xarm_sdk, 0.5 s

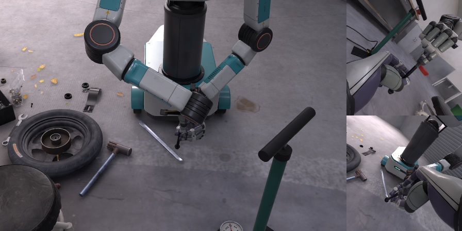R 455 -30 333, -16 -9 -98, -98 10 15, 22, tips 15 19 122, 15 76 123, 6 36 87, -8 31 79, -18 32 70. L 442 -32 267, 64 -76 -2, -76 -64 -1, 6, tips 15 -37 122, 23 -59 122, 6 -56 122, -8 -29 64, -17 -31 56. Camera 1444 -140 1216, -76 6 -65, 5 100 4
right.set_servo_cartesian([454.6, -30.4, 332.7, 171.6, -6.1, -95.1])
right.set_gripper_position(200)
right.move_thumb(14.7, 19.2, 121.9)
right.move_index(14.8, 76.0, 123.3)
right.move_middle(6.2, 36.2, 86.9)
right.move_ring(-8.3, 31.3, 78.5)
right.move_little(-17.9, 32.3, 70.2)
left.set_servo_cartesian([441.6, -31.8, 266.9, -160.1, -88.7, -69.8])
left.set_gripper_position(53)
left.move_thumb(15.0, -37.1, 121.6)
left.move_index(22.9, -59.4, 121.7)
left.move_middle(5.8, -56.2, 122.5)
left.move_ring(-8.1, -28.5, 64.4)
left.move_little(-16.8, -30.5, 56.5)

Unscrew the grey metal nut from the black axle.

right.set_servo_cartesian([454.9, -30.8, 332.9, 181.6, -10.2, -158.9])
right.set_gripper_position(204)
right.move_thumb(14.8, 19.4, 122.0)
right.move_index(14.8, 75.8, 123.1)
right.move_middle(6.1, 36.1, 86.3)
right.move_ring(-8.4, 31.5, 77.7)
right.move_little(-17.8, 32.5, 70.8)
left.set_servo_cartesian([441.7, -31.7, 267.3, -158.8, -88.7, -71.0])
left.set_gripper_position(0)
left.move_thumb(15.8, -46.8, 117.9)
left.move_index(23.0, -55.9, 120.9)
left.move_middle(6.1, -50.6, 119.7)
left.move_ring(-8.2, -28.8, 63.0)
left.move_little(-15.8, -30.5, 57.8)
